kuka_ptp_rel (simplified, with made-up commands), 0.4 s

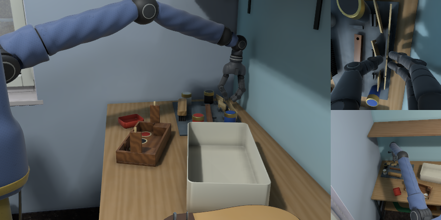R joints 26 112 -111 43 -14 71 -167, -77 -1239 79, 5 8 -100, -55 -83 -9, 13, tips 0 -18 176, 15 17 178, -15 17 178. Torso joints 546. Base. Camera -1210 -4 616, 76 -56 -34, -60 -80 -1

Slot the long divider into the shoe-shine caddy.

PTP_REL {A1 1.13, A2 -1.11, A3 -1.18, A4 -1.40, A5 0.19, A6 0.39, A7 0.13}
GRIP(13.0)
